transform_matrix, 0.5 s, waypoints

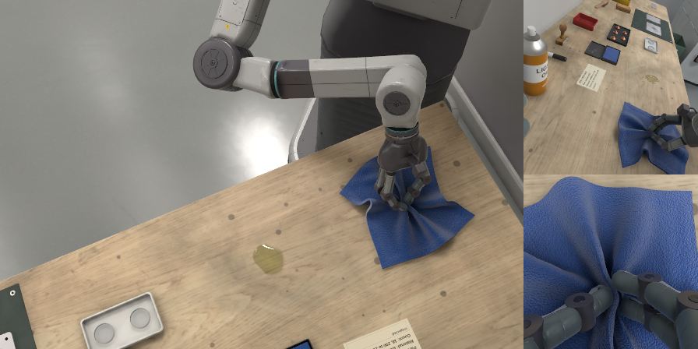R 481 145 920, 44 29 -85, 66 -75 8, 1, tips 0 -7 141, 12 9 144, -12 13 144. L 470 412 1185, 66 -60 -45, -55 -79 26, 126, tips 0 75 145, 12 -74 147, -12 -74 147. Camera 999 123 2125, -36 -20 -91, -37 93 -5
right matrix: 0.610 0.661 0.437 0.481 0.599 -0.746 0.293 0.145 0.519 0.083 -0.851 0.920; gripper: 0.001; thumb: 0.000 -0.007 0.141; index: 0.012 0.009 0.144; middle: -0.012 0.013 0.144
left matrix: 0.511 -0.552 0.659 0.470 -0.080 -0.794 -0.603 0.412 0.856 0.255 -0.450 1.185; gripper: 0.126; thumb: 0.000 0.075 0.145; index: 0.012 -0.074 0.147; middle: -0.012 -0.074 0.147

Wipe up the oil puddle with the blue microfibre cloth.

right matrix: 0.646 0.613 0.455 0.504 0.557 -0.786 0.267 0.121 0.522 0.081 -0.849 1.000; gripper: 0.000; thumb: 0.000 0.007 0.134; index: 0.012 -0.005 0.138; middle: -0.012 -0.001 0.139
left matrix: 0.510 -0.553 0.659 0.470 -0.081 -0.794 -0.603 0.412 0.856 0.254 -0.450 1.185
